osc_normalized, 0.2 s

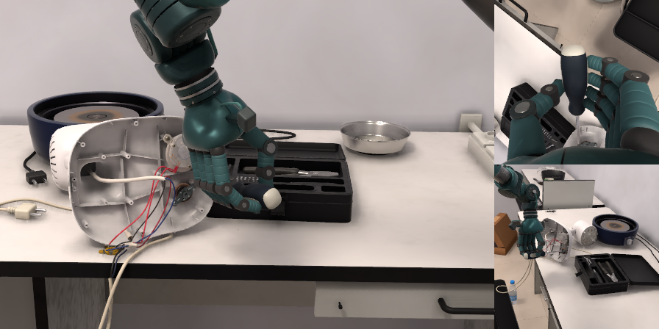R 414 389 130, 2 -44 -90, -52 76 -38, 24, tips 0 -23 145, 35 18 146, 12 19 146, -12 18 146, -35 16 147. Camera -571 403 510, 94 -1 -33, 0 -100 2

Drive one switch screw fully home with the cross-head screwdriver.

[0.005, -0.002, -0.002, 0.090, 0.047, -0.018, 0.85, 0.000, 0.000, 0.000, 0.000, 0.000, 0.000, 0.000, 0.000, 0.000, 0.000, 0.000, 0.000, 0.000, 0.000, 0.000]
